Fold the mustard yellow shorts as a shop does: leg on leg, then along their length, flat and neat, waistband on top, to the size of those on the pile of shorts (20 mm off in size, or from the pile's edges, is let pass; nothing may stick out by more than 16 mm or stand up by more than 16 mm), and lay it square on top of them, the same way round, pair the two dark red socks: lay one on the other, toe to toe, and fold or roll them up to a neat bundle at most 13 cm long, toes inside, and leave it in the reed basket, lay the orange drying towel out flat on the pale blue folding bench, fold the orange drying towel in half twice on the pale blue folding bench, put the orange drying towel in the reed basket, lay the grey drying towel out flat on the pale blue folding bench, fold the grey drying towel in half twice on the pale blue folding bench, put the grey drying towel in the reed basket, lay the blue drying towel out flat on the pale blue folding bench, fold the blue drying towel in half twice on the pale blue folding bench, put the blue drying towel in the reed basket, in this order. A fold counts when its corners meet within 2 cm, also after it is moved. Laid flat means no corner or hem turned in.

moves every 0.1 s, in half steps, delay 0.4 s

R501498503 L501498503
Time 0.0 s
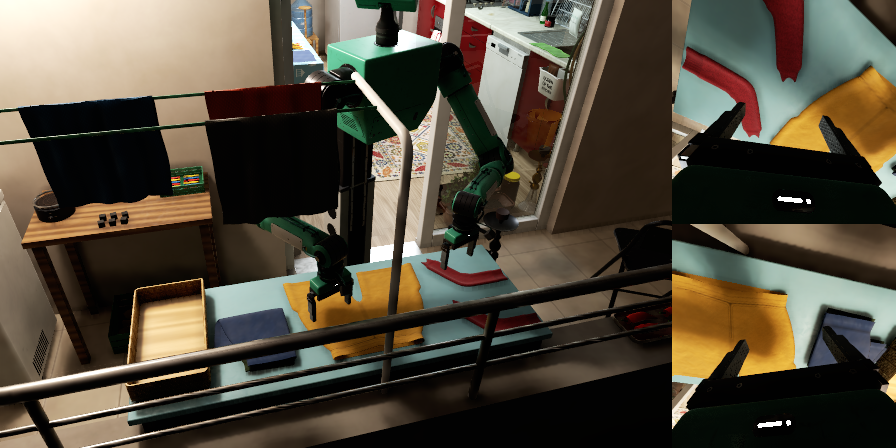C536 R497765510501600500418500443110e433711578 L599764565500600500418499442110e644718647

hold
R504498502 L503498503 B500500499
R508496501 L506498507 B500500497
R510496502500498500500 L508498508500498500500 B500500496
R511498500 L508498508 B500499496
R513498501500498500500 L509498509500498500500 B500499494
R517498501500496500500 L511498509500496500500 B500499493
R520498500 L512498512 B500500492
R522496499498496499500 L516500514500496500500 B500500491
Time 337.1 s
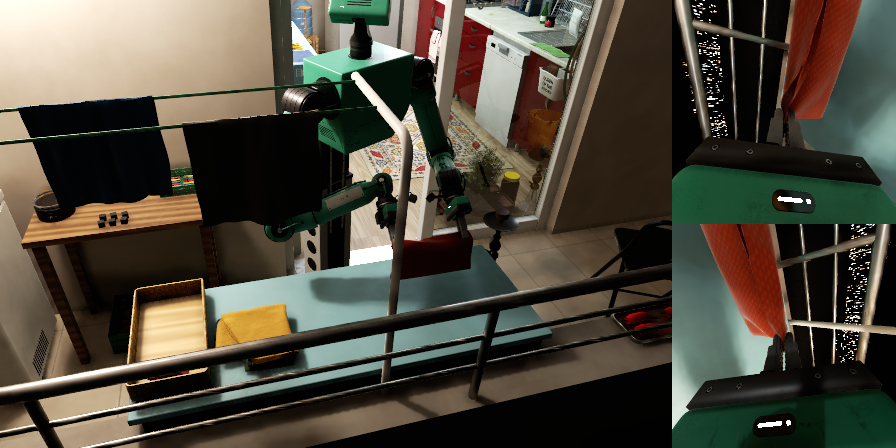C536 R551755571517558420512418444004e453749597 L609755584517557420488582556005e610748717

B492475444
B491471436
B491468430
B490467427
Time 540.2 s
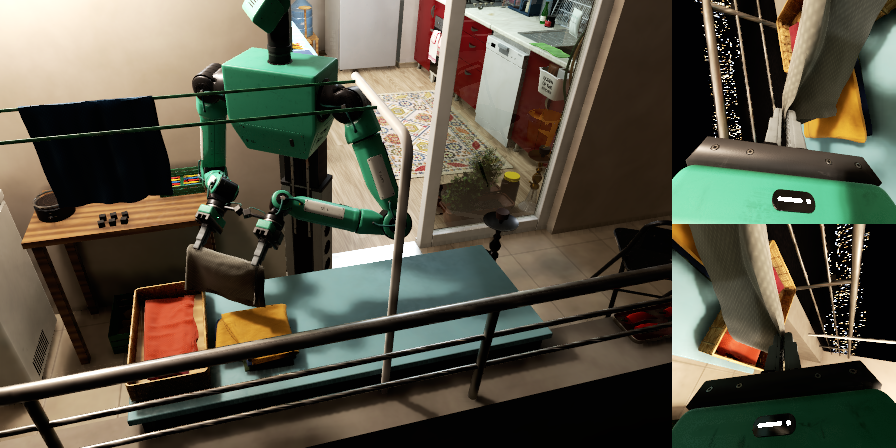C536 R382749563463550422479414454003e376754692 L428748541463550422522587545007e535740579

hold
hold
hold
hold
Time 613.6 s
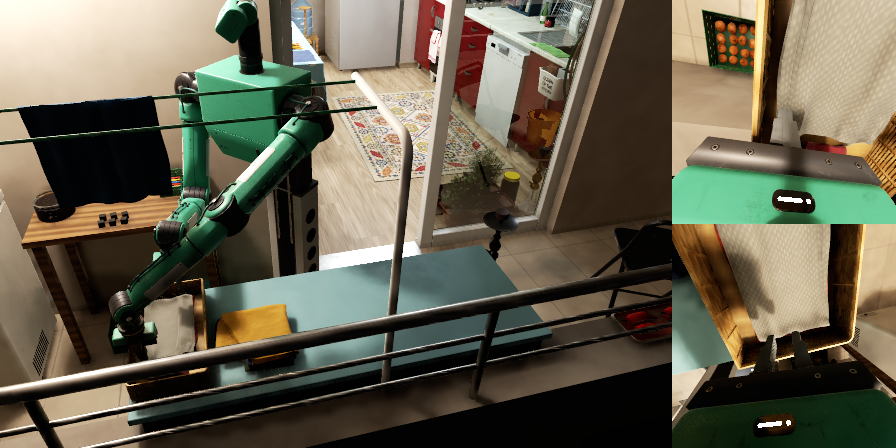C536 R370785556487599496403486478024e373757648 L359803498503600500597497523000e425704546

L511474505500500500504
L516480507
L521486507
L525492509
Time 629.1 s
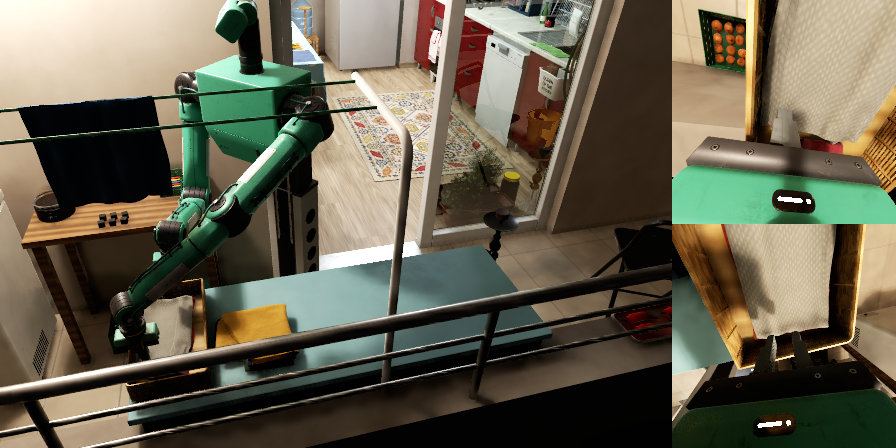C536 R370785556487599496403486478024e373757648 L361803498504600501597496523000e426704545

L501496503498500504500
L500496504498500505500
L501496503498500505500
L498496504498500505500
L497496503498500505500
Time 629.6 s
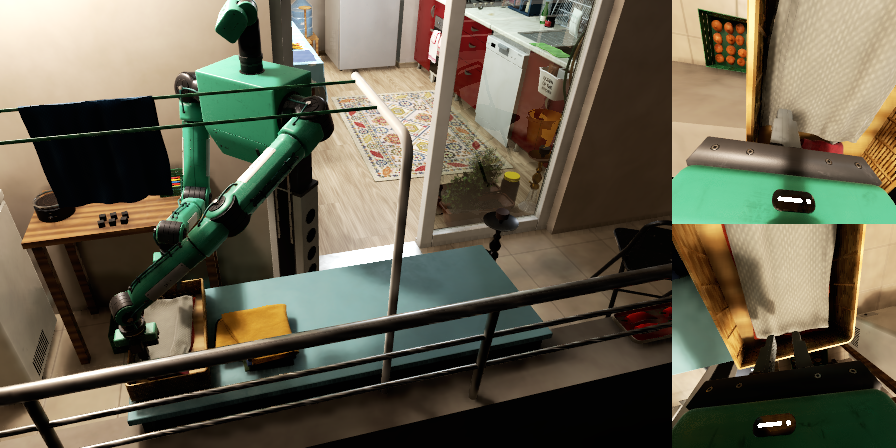C536 R370785556487599496403486478024e373757648 L360803498504600501597496523000e426704546

L495498502
L497498501500500504500
L497498503
L499496502
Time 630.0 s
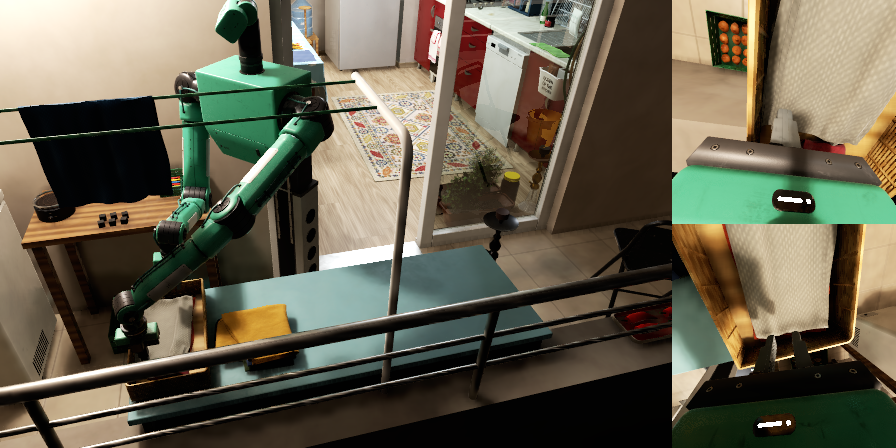C536 R370785556487599496403486478024e373757648 L360802497500600499597500523000e430703541

hold
hold
L503498503
hold
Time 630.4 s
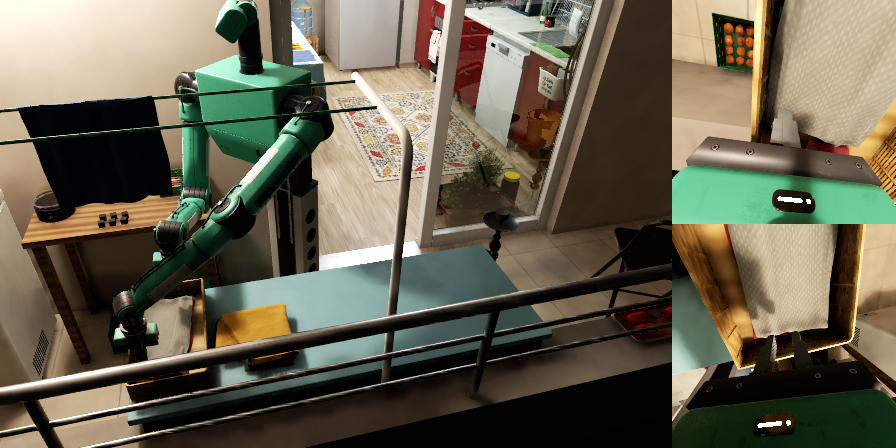C536 R370785556487599496403486478024e373757648 L359803497498600500597502523000e430703541

hold
hold
L503498503
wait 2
L503492503499500502500
L503486503498500504510
L504478502498500505508e520476474
L505472504498500505504
L511474505498500505500
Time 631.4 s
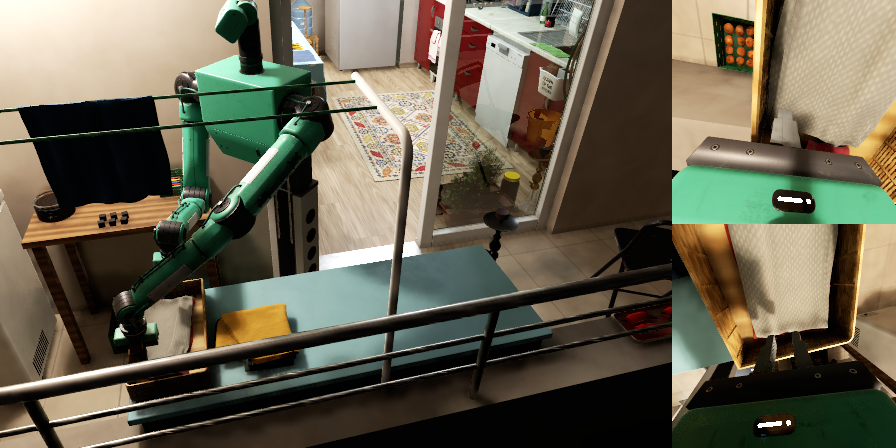C536 R370785556487599496403486478024e373757648 L359802497497600500597503523000e430703541

L515478506500500504505
L518478508500500504500
L517480510498502504504
L517482510
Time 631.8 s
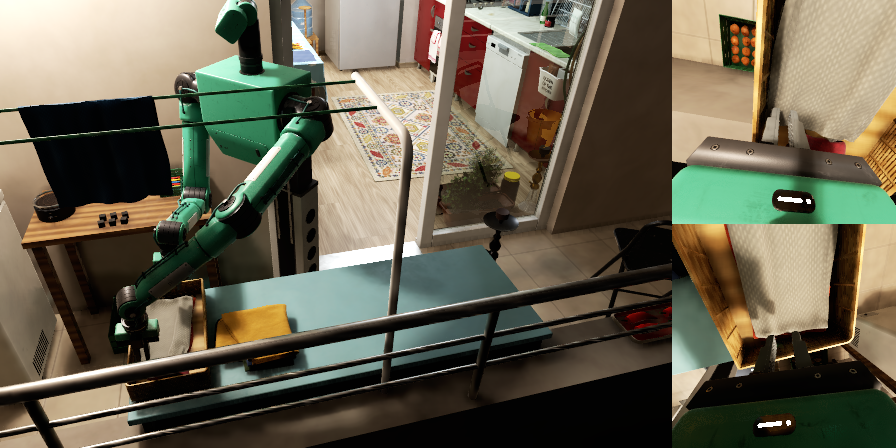C536 R370785556487599496403486478024e373757648 L360798498493600497597507522013e437696533

L517484510501500503500
L514486508
L508488506
L505494504
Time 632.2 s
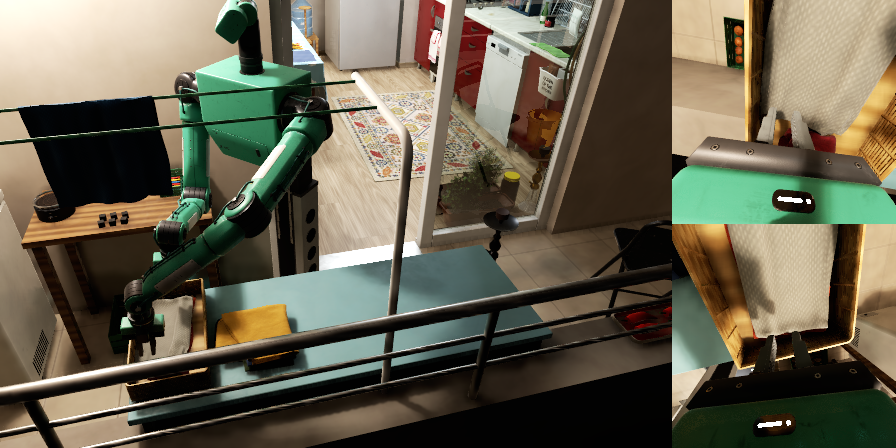C536 R370785556487599496403486478024e373757648 L363794499491600497597510522022e443692528

hold
hold
hold
hold
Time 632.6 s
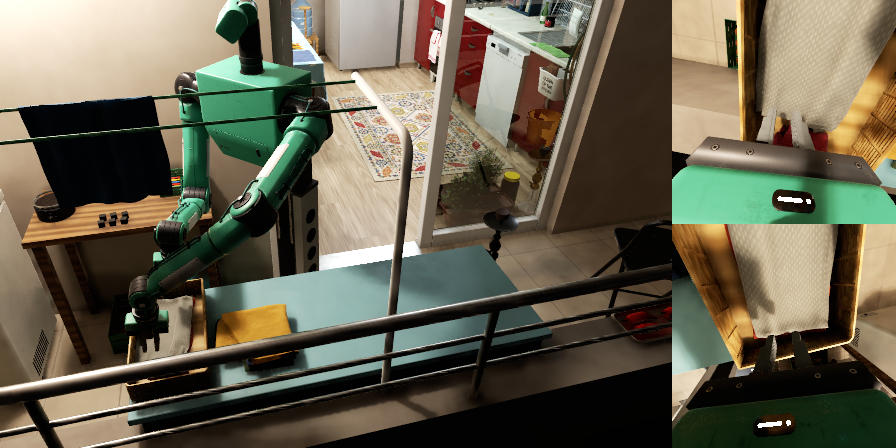C536 R370785556487599496403486478024e373757648 L365792500490599497597511522022e447689525

hold
L498498504
hold
L499498502
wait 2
R503494503496496500500 L509494504498500504500
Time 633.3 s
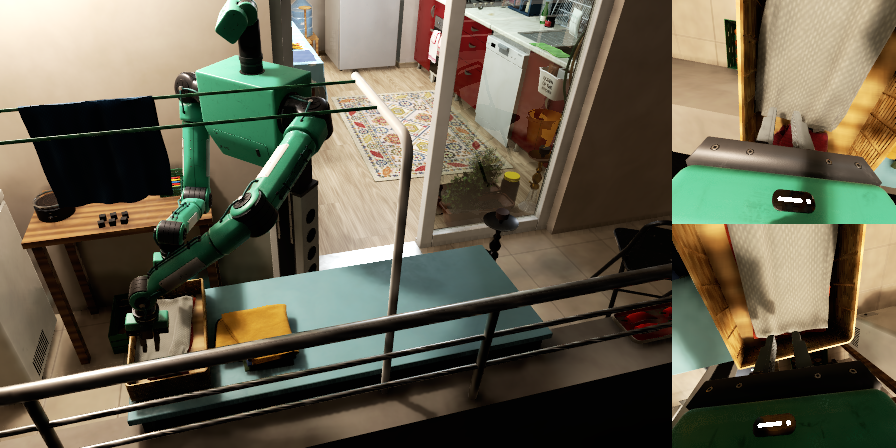C536 R370785556487599496403486478024e373757648 L365792500490599498597511522022e448689525

R505490504490492498500 L517490505498500505500
R506486507484488497500 L529484509498498505500
R508484508479484497500 L536480514499498508500e546472479
R507484510479482497500 L542478514498500510500
R508484508479482497500 L545480516496500509500
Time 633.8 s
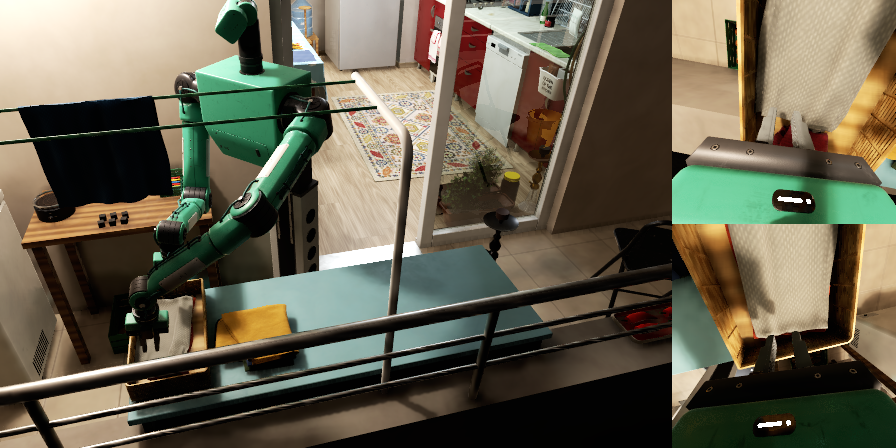C536 R370785556487599495404486477024e373757648 L366792500489599497597512522022e449689525

R508486508479484497500 L547482517491502509500
R508486508482486496500 L547480517486506511500
R506486507484486497500 L549482517483508514500
R506486507484486497500 L548482519481510513500e576498492
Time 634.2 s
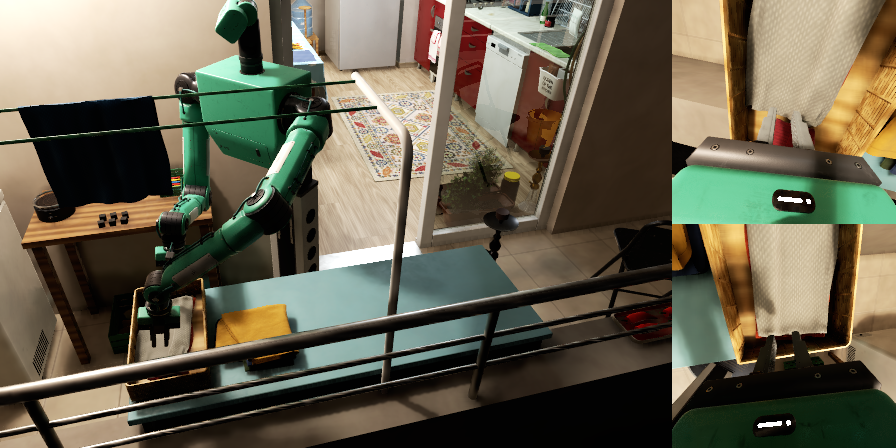C536 R371781557490597480406484468024e371759656 L373788502483598495596518522022e459682520

R506488507484488497500 L548482519482510512500e580508496
R506488505486488498500 L548482519482508512500
R505488504486490498500 L548482519481508513500
R504490506486490498500 L546484520484508512500
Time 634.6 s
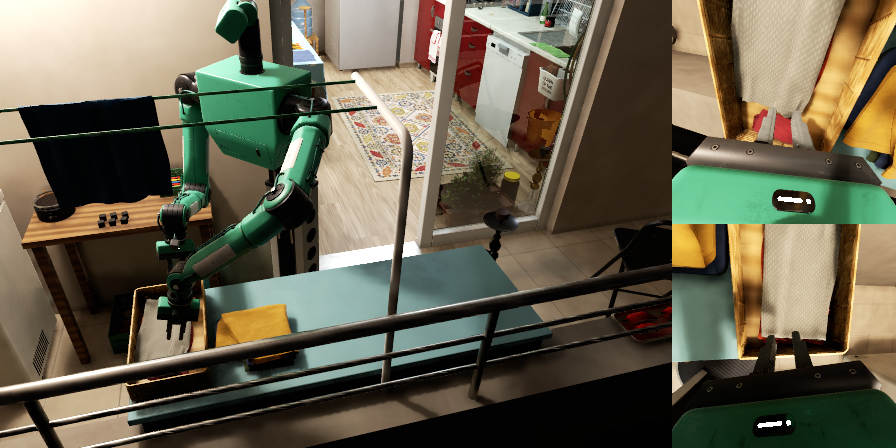C536 R372779558495594466410481460024e369761664 L384785505473595487594529517022e473676516

R502492505490492498500 L535488515488506508500
R500494504494496499500 L522492510491504505500
L509496504
hold
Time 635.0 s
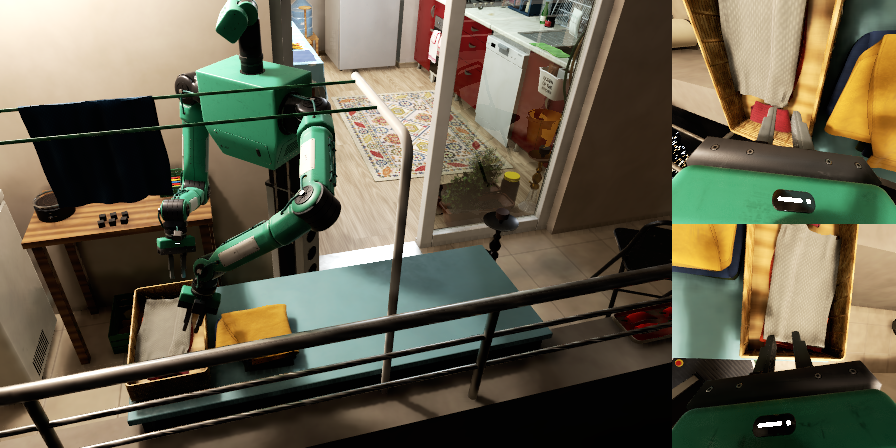C536 R374776559500589455414477455024e367761671 L395781509463590476592539505022e491678516

hold
hold
hold
L500498504e515524506
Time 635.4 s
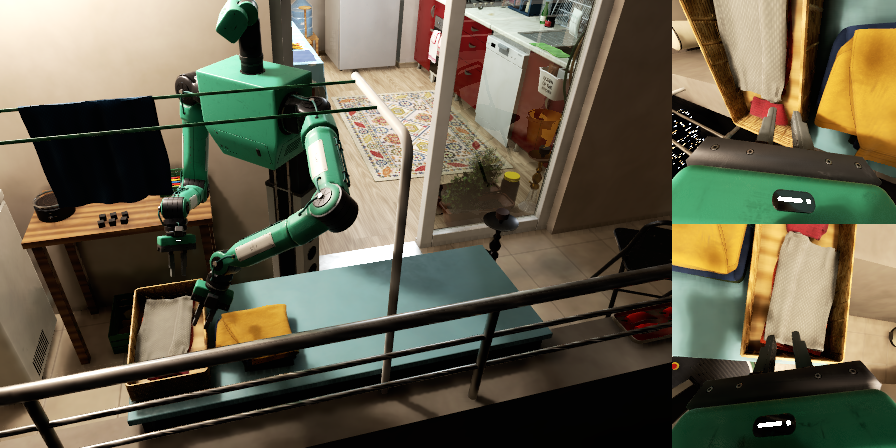C536 R374775559502587450415475453024e365762674 L400779511458586471590543500022e499679517

Le530550516
R501498503500498500500 L501500503e535558520
Le531560523
Le528562526
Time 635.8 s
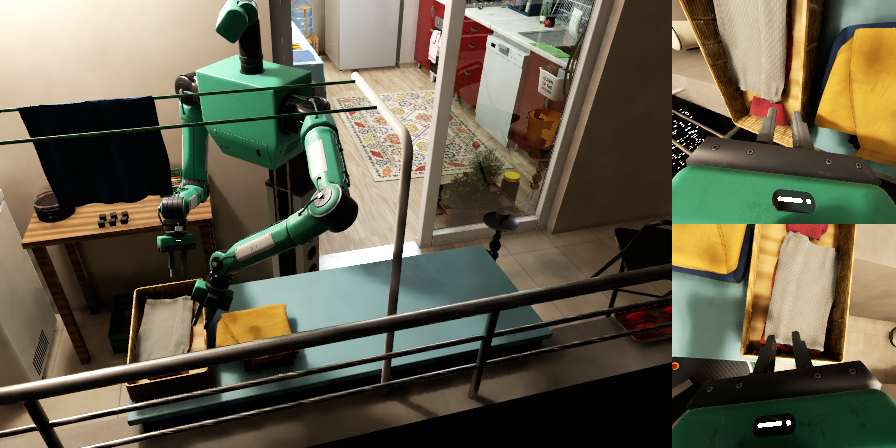C536 R374775559502587450415475453024e366762674 L400779511458586471590543500022e501681517

Le525560527
Le522558529
Le519558530
Le516560533
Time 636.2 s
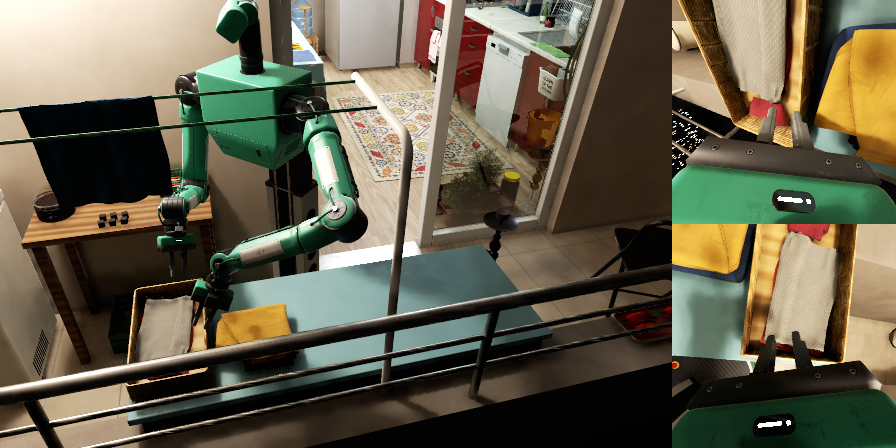C536 R374775559503587450416475452024e365762674 L400779511458586472590543500022e506691521

Le512560536
R499498502 Le509560539
Le506562540
Le503562543
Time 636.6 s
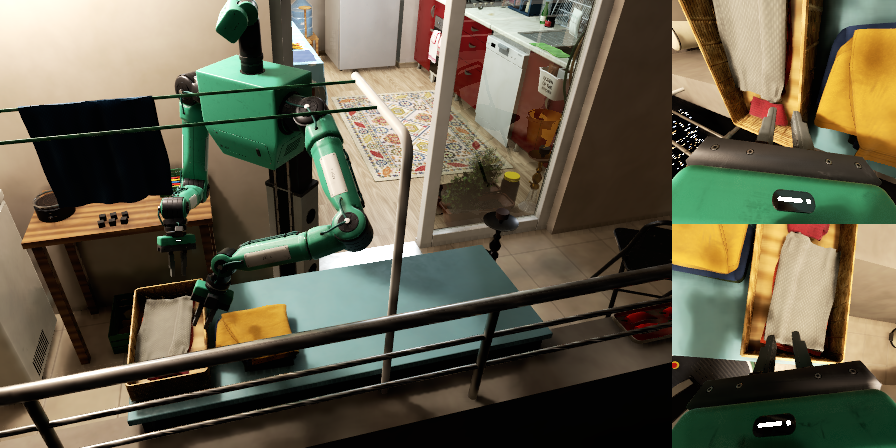C536 R374775559503587450416475452024e365761674 L400780511459586471590543500022e512703527

Le499562548
Le493562550
L498498504e490562552
Le485562554
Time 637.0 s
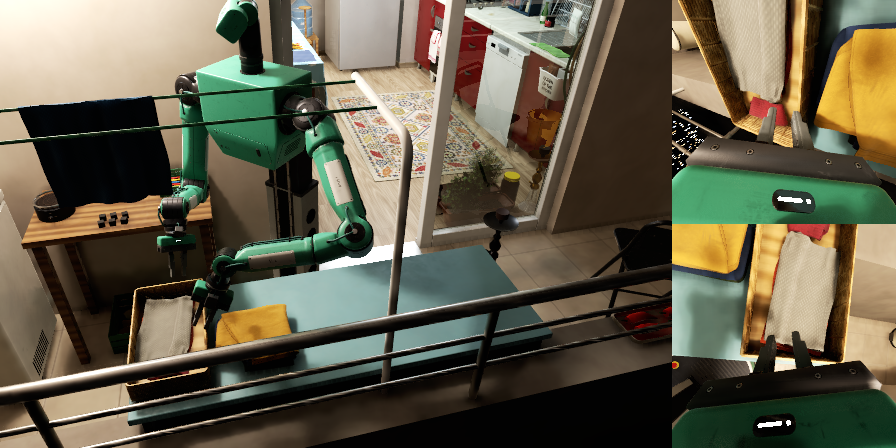C536 R374775559503587450416475452024e365762674 L400780511458586471590543500022e515717536

Le481556553
Le486534536
hold
hold
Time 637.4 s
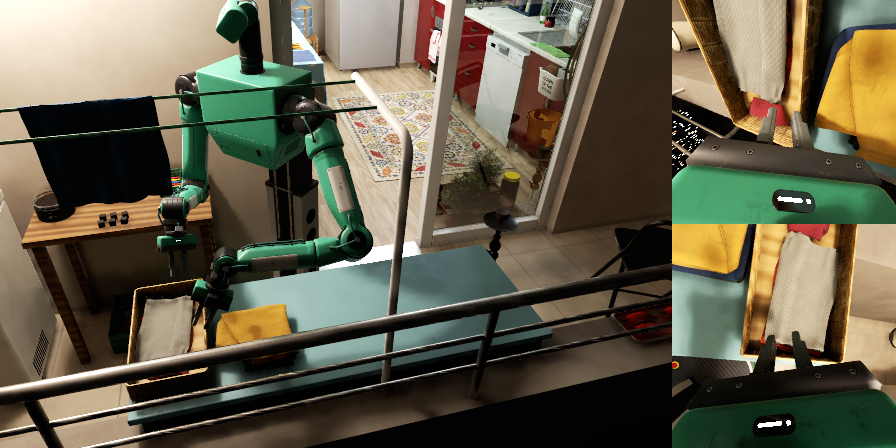C536 R374775559503587450416475452024e365762674 L400779511458586472590544500022e514733550

hold
hold
hold
Le491516516
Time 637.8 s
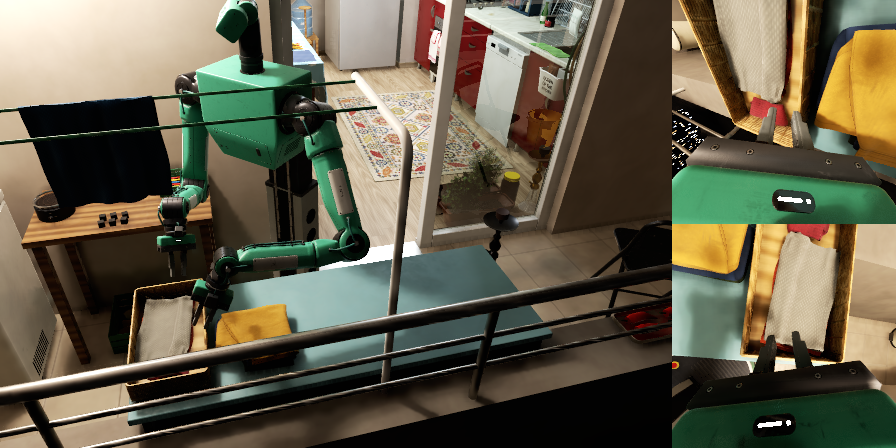C536 R374775559503587450416475452024e365761674 L400779511458586471590544500022e512738554

Le485528528
Le484530532
R496500500495500502500 L495492506496502505500
R490502498488498503500 L488486512492504512500
R486502496483498503500 L480476515487506520500
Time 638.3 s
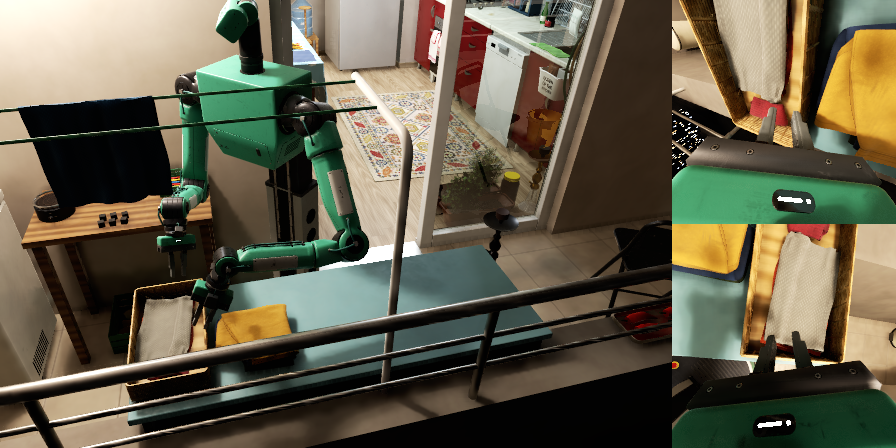C536 R374775559503587450416475452024e365761674 L400779511458586471590544500022e512739556

R482502492480496506500 L473470521482508525500
R477500488476496509500 L471468522482510527500e517512530
R473498486474496508500 L471466522481510529500e515512531
R470494484474496508500 L471464522483510529500e515510526
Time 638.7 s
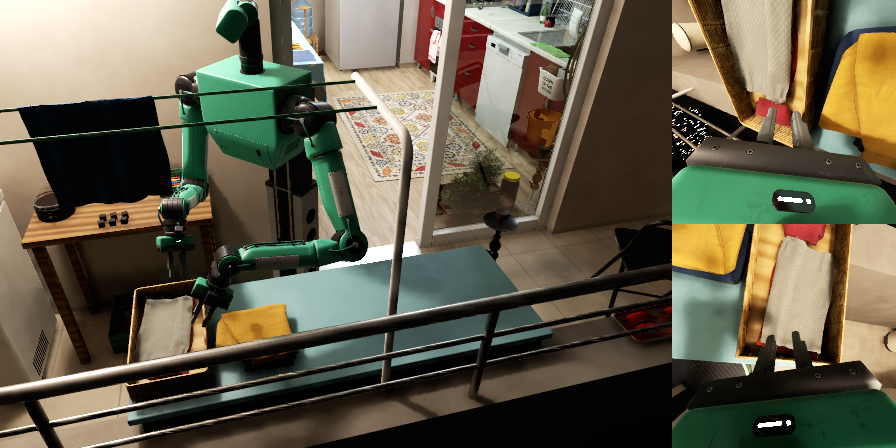C536 R372776559501584445416471453024e364762676 L398777512452582469587549496022e511743561

R468490484472496509500 L473460521483510529500e514508524
R470484480472496509500 L475458522483512529500e514506522
R471478481471498511500 L479458523483512529500
R470472480469498510500 L483456523483510528500
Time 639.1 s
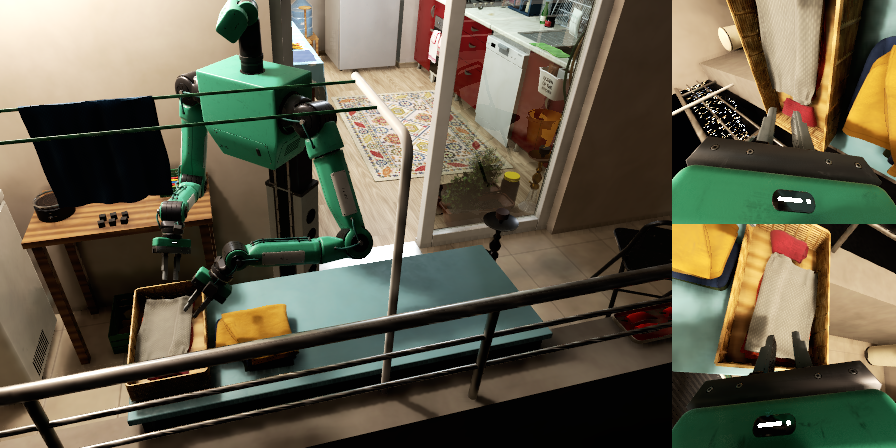C536 R367776556498573431420458457024e361761682 L392770517434565463574565483022e515745567

R472468479467496510500 L485454524485510528500
R472462479466496511500 L488454523485510528500
R473460482466498511500 L492456523485510528500
R478454481466498511500 L497454523487510529500
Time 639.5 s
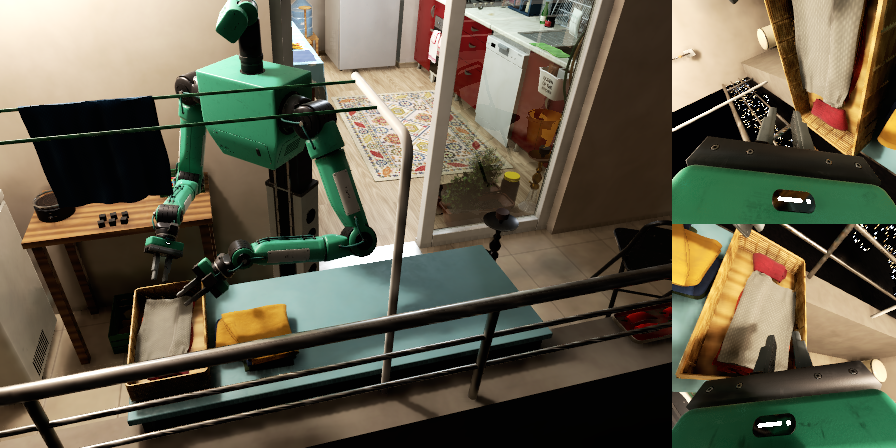C536 R360772551495556417425443466024e358760687 L387762521419544462557576468022e519747572

R479450482466500511500 L497456523488510527500
R477446483466500511500 L494458524488510527500
R479446484467500510500 L492458523489508530500
R476444485467500510500 L489458519489506530500
